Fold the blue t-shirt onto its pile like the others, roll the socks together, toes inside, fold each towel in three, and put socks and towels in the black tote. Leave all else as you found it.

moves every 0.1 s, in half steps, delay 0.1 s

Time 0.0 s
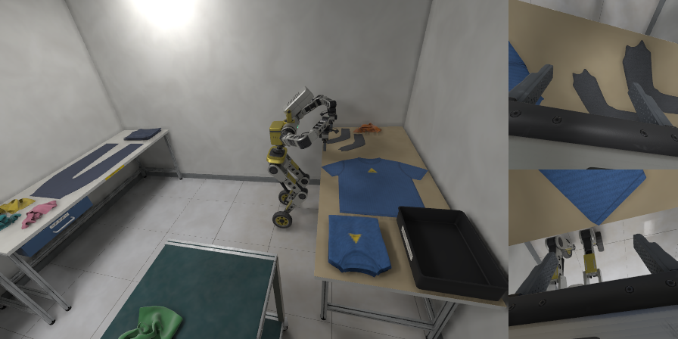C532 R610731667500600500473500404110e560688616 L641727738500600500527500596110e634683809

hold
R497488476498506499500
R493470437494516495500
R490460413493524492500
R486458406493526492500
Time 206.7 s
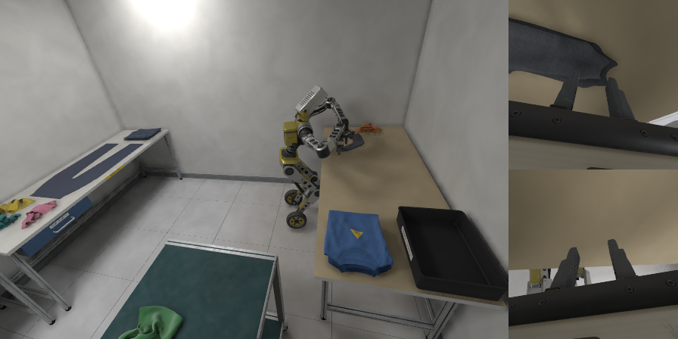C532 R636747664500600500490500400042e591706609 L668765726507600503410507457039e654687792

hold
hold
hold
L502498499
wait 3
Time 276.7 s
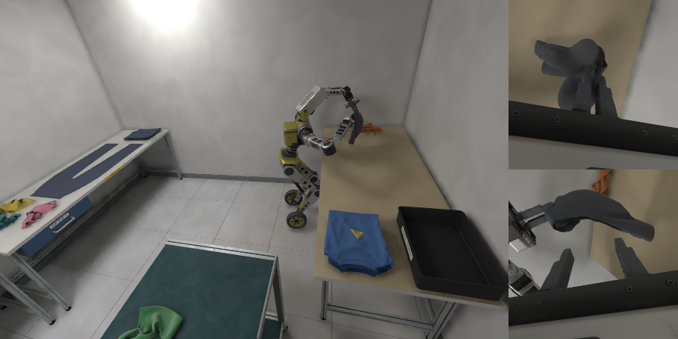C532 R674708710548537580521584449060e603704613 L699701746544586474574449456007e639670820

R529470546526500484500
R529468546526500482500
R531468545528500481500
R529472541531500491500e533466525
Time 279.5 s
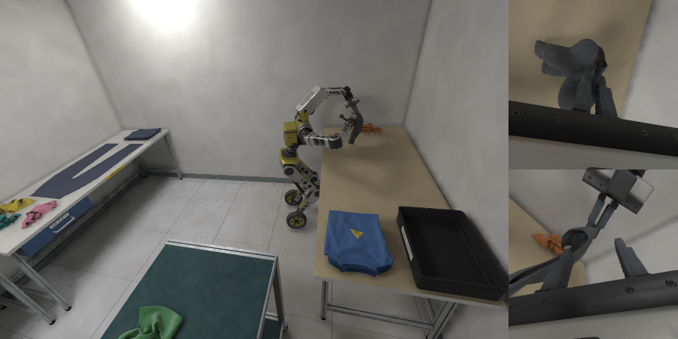C532 R685697726551500586534408480060e615698620 L699701746543586474574449456007e639671820

R500500500551500585500
R500500500551500585500
R500500500551500585500
R500500500551500585500
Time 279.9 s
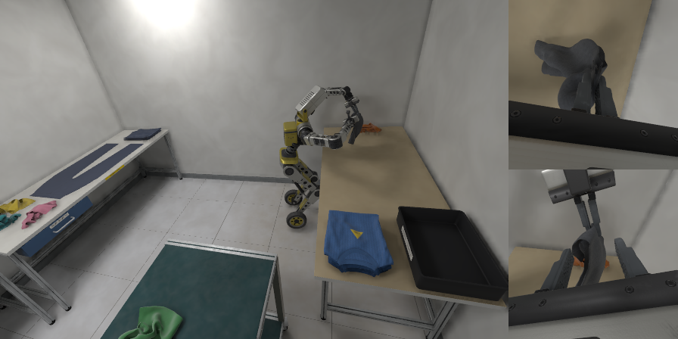C532 R685697726551500586579459453060e615698620 L699701746543586474574449456007e639671820

R500500500551500583500
R500500500551500583500
R500500500551500585500
R498500501551500585500e500512500
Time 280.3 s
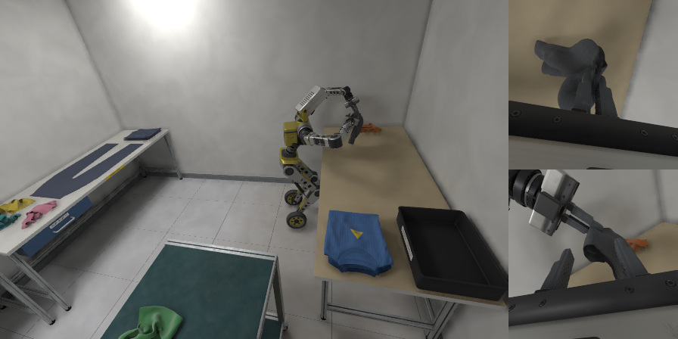C532 R685697726551500586582532451060e615697620 L699701746543586474574449456007e639671820

R498500501551500583500
R500502500551500583500e502508499
R502500499551500585500
R500498500551500585500
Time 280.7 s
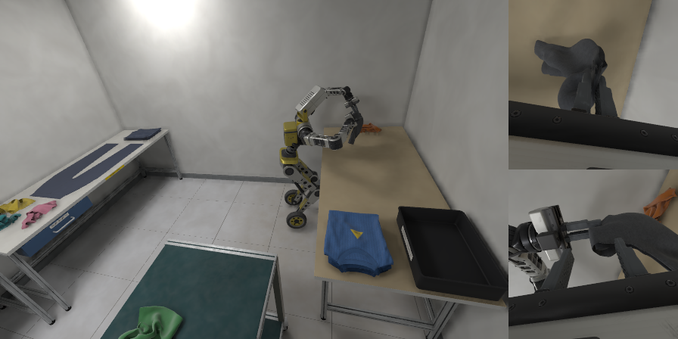C532 R684697726551500586542587475060e615699620 L699701746543586474574449456007e639671820

R500500500551500585500
R500500500552500582500
R500500500552500582500
R500500500551500585500
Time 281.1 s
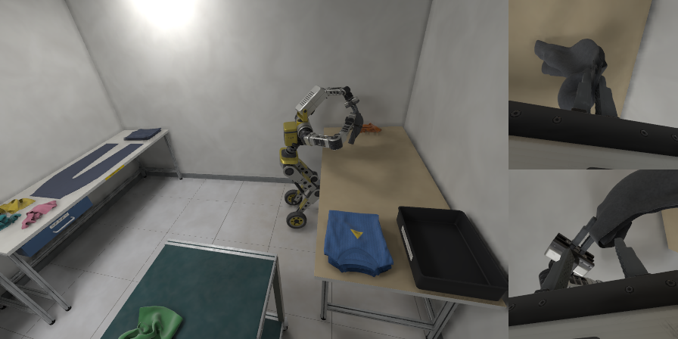C532 R685697726551500586480597512060e615699620 L699701746544586474574449456007e639671820

R500500500551500585500
R500500500547500578500
R500502500529500548500
R500500500510500518500
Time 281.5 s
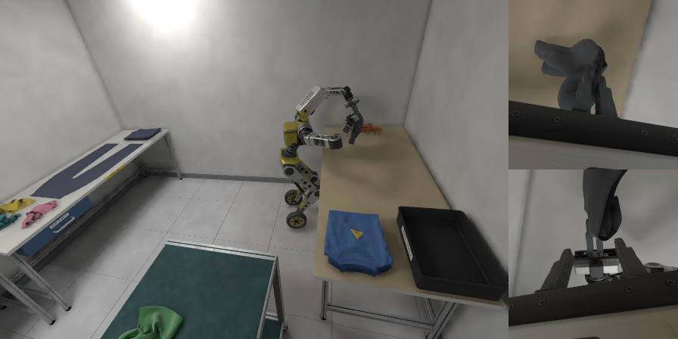C532 R685697726551500586429557542060e615699620 L699701746544586474574449456007e639671820

hold
hold
hold
R500500500499500498516 L498492492
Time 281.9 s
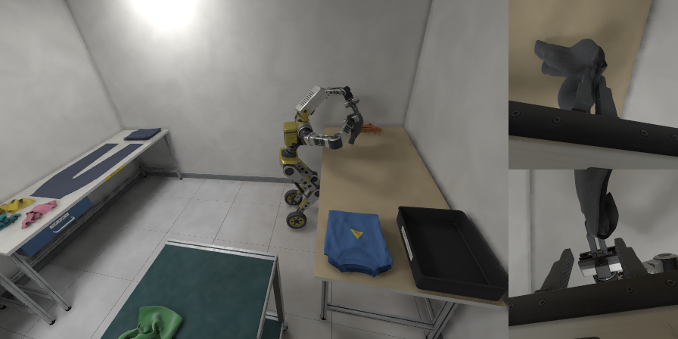C532 R685697726551500586425549544060e615698620 L699701746543586474574449456007e639671820

L498484486
L497480482
L496482480
L491490478
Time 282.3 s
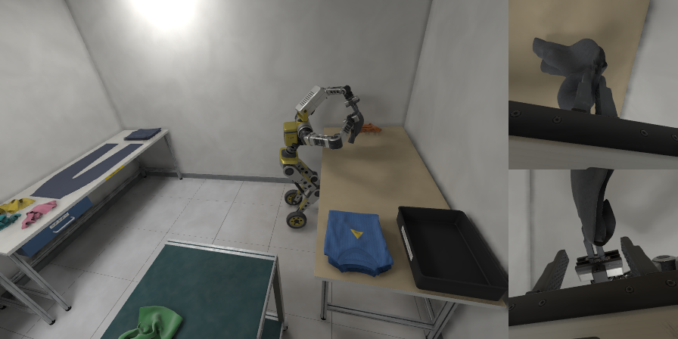C532 R685697726551500586425550544076e615699620 L698698743543586474574449456007e639669818

L486498475
L482500474
L481500472
L481502472
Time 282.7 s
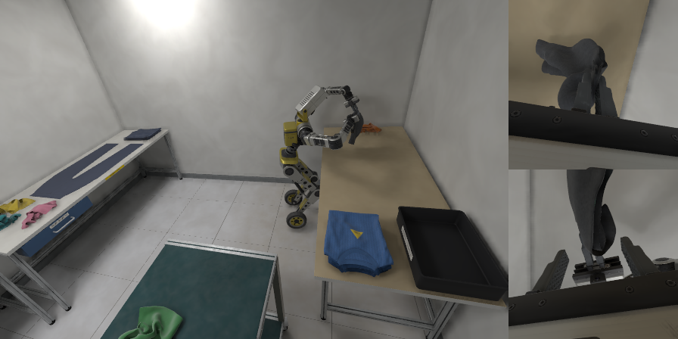C532 R685697726551500586425550544076e615699620 L695697737544586474574449456007e639668814

L481502472
L481500472
L482500474
L485502484
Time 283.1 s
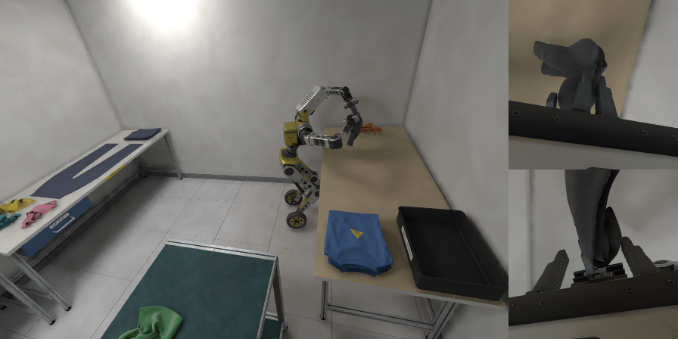C532 R685697726551500586425550544076e615699620 L691698732544586474574449456007e639666811

L487504491
L487506498
L487506498
hold
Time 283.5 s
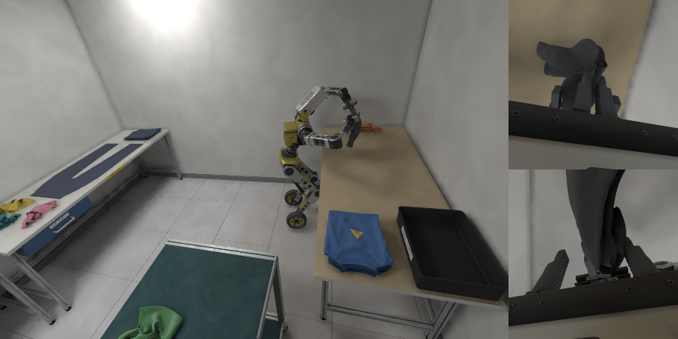C532 R685697726551500586425550544076e615699620 L688699730544586474574449456007e639665810

L498500499
hold
hold
hold
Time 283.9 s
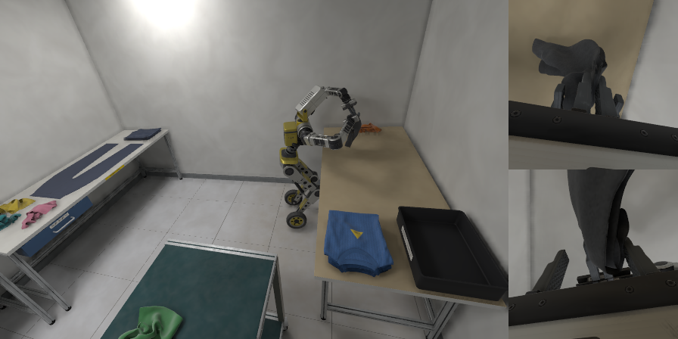C532 R685697726551500586425550544076e615699620 L687699729544586474574449456007e639665810

hold
hold
hold
R500500500500500500493
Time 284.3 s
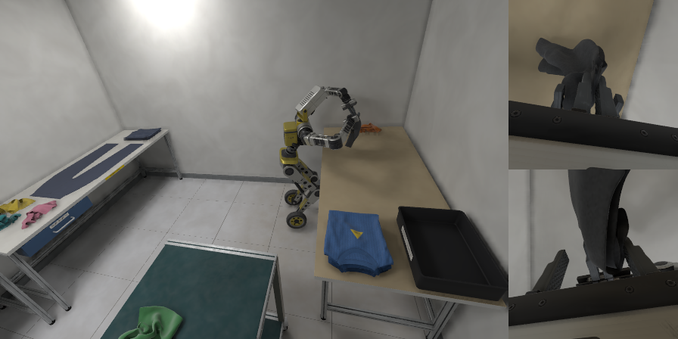C532 R685697726551500586425550544076e615699620 L687699729544586474574449456007e639665810

hold
R500500500500500500493
hold
R500500500500500500493
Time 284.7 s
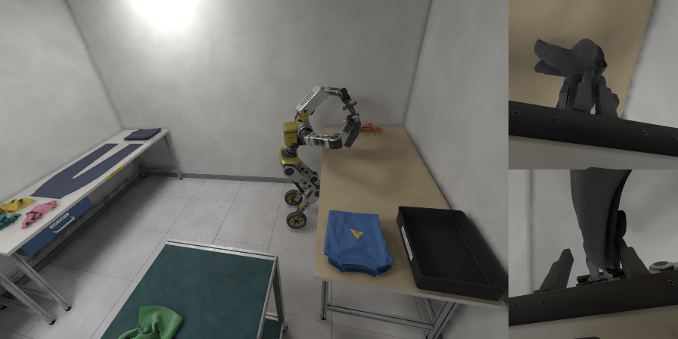C532 R685697726551500586425550544062e615699620 L687699729544586474574449456007e639665810

hold
R500500500500500500493
hold
R500500500500500500493
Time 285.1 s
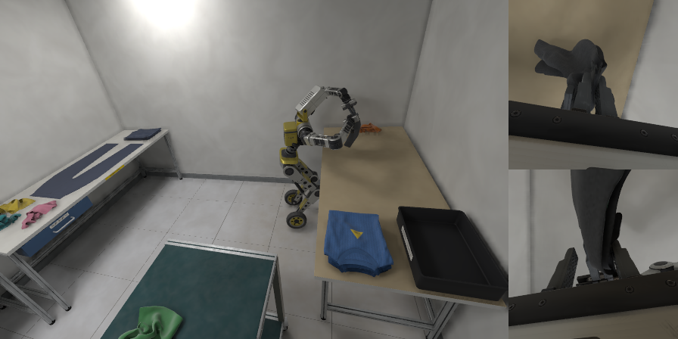C532 R685697726551500586425550544048e615699620 L687699729544586474574449456007e639665810

hold
R500500500500500500493
hold
R500500500500500500493
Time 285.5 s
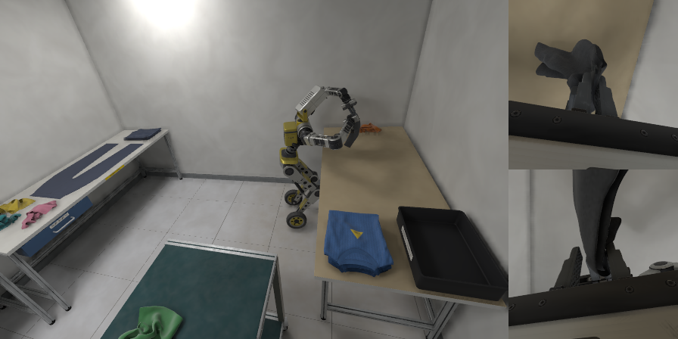C532 R685697726551500586425550544034e615699620 L687699729544586474574449456007e639665810

hold
R500500500500500500493
hold
R500500500500500500493
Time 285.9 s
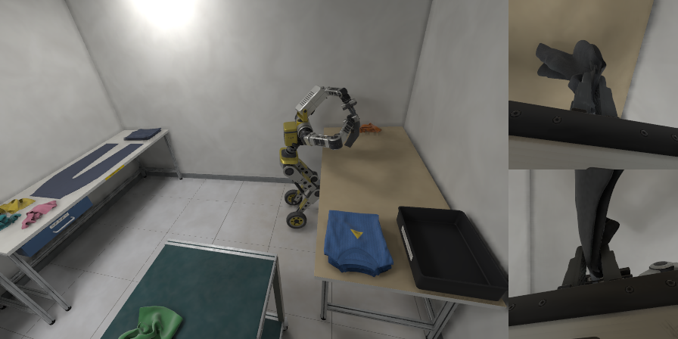C532 R685697726551500586425550544020e615699620 L688699729544586474574449456007e639665810

hold
R500500500500500500495
hold
R500498500500500500497
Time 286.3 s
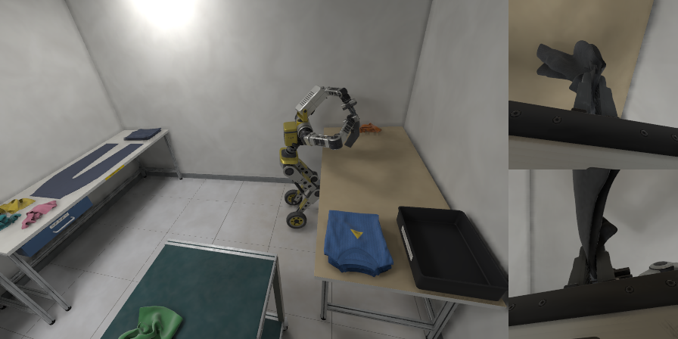C532 R684697726551500586425550544010e615699620 L688699729544586474574449456007e639665810

hold
hold
hold
R500500500500500500497
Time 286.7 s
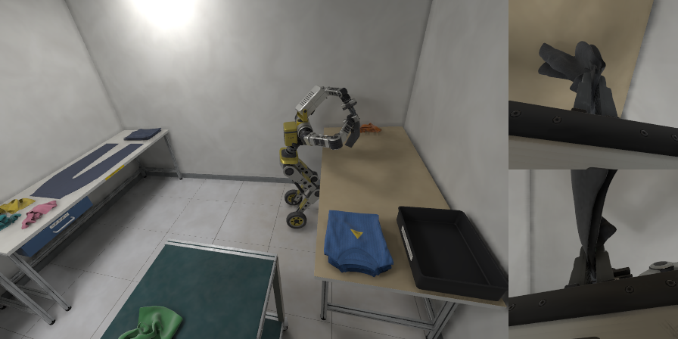C532 R684697726551500586425550544008e615698620 L688699729544586474574449456007e639665810

R500500500502500499504
hold
hold
hold
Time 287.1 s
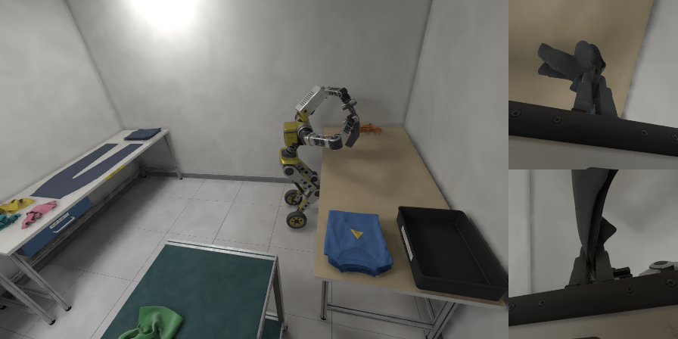C532 R684697726551500586425550544008e615699620 L688699729544586474574449456007e639665810

hold
hold
hold
hold
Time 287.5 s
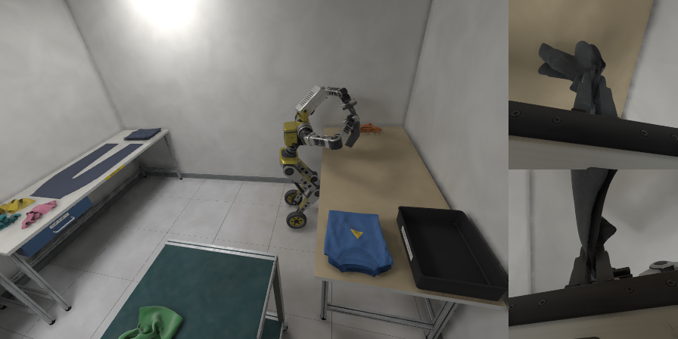C532 R684697726551500586425550544008e615699620 L688699729544586474574449456007e639665810

hold
hold
L500500500500500500540
L500500500500500500540
L500500500500500500536
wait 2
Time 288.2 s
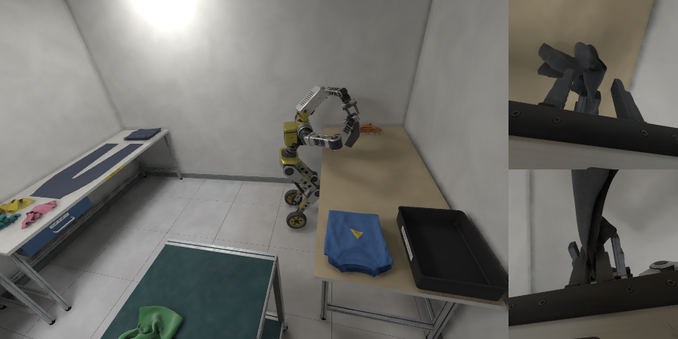C532 R684697726551500586425550544008e615699620 L687699729544586474574449456055e639665810

hold
L499496504
L496482514
L492468523
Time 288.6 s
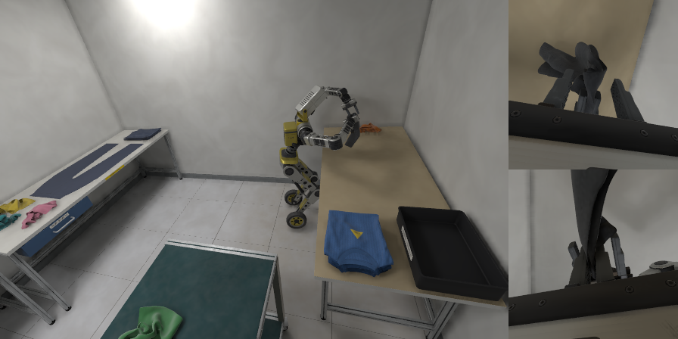C532 R685697726551500586425550544008e615699620 L687699730544586474574449456055e639665810

L491464526
L497466530
L509472543
L520478557
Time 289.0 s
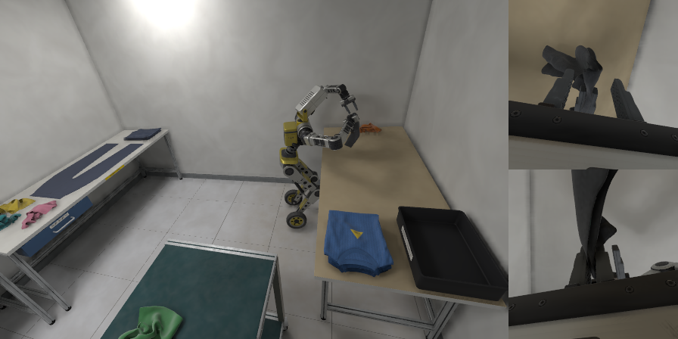C532 R684697726551500586425550544008e615699620 L686692735544586474574449456055e636664814

L523482562
L520484550
L511492528
hold
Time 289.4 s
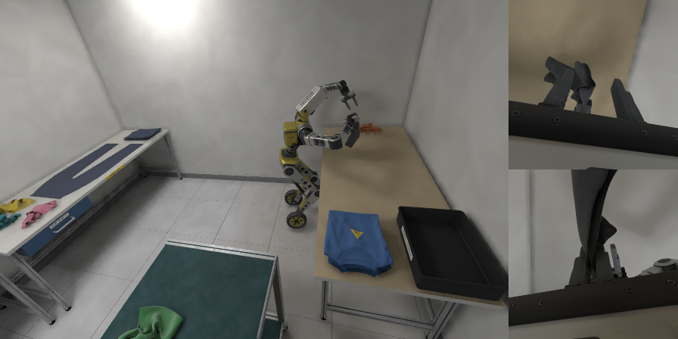C532 R684697726551500586425550544008e615699620 L690687747544586474574449456055e635666821

hold
hold
R500500500479500467500
R500500500459502433500
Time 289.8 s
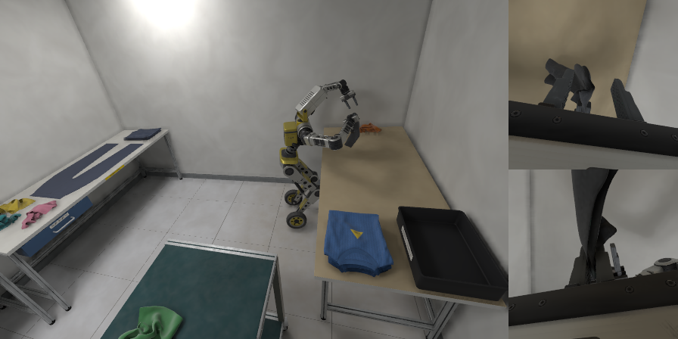C532 R684697726551500586427552544008e615699620 L690687748544586474574449456055e634666821

R500500500451502421500
R501500502451500421500
R500500500451498421500
R500500500453500420500
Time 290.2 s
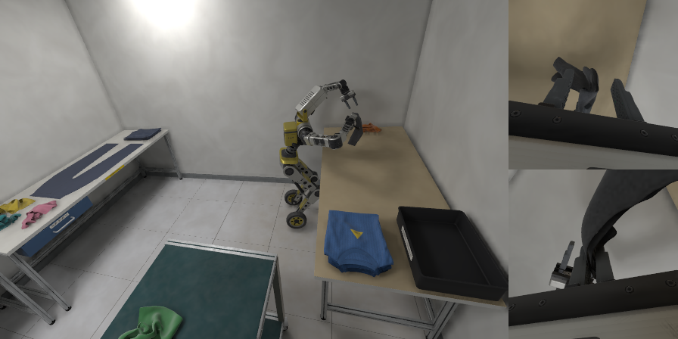C532 R685697726551500586472595517008e615698620 L690687748544586474574449456055e634666821

R500500500453500420500
R499500502451500421500
R502500499451500421500e496486501
R500498500453500420500
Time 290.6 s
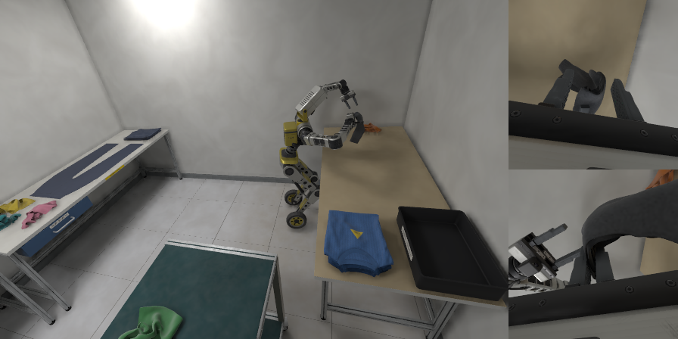C532 R685697726551500586531593482008e615698620 L690687748544586474574449456055e634666821

R500500500453500420500
R499502498451500421500
R500500500451500421500
R498498501453500420500
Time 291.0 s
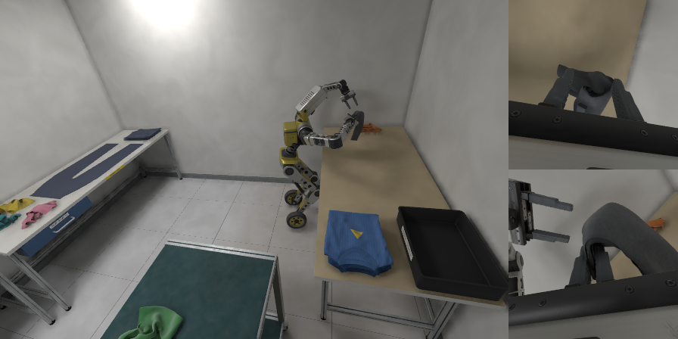C532 R685697726551500586575549455008e615698620 L691687748544586474574449456055e634666822

R500500500453500420500
R502502499451500421500
R500500500451500421500
R500500500453500420500
